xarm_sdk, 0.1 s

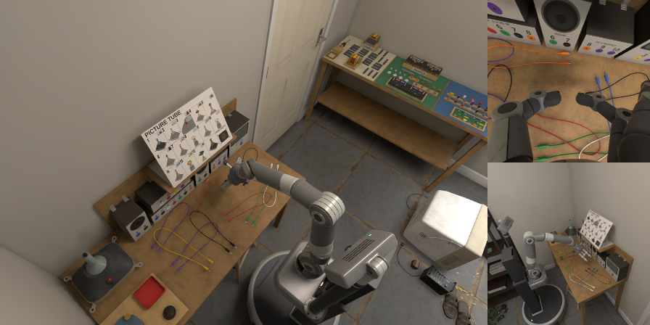R 637 -58 167, 49 -5 -87, 8 -99 10, 24, tips 0 -25 158, 30 125 157, 0 22 160, -30 125 157. Camera 117 593 1460, 33 -49 -81, -77 -63 7
arm.set_servo_cartesian([637.0, -57.6, 166.5, 173.2, -28.9, 7.7])
arm.set_gripper_position(135)
arm.move_thumb(0.0, -25.0, 158.0)
arm.move_index(30.3, 124.8, 156.8)
arm.move_middle(0.0, 22.5, 160.2)
arm.move_ring(-30.3, 124.8, 156.8)

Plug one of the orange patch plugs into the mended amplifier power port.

arm.set_servo_cartesian([648.0, -44.1, 152.7, 173.0, -31.4, -3.2])
arm.set_gripper_position(136)
arm.move_thumb(0.0, -25.2, 158.0)
arm.move_index(30.3, 125.4, 156.8)
arm.move_middle(0.0, 22.6, 160.1)
arm.move_ring(-30.3, 125.4, 156.8)
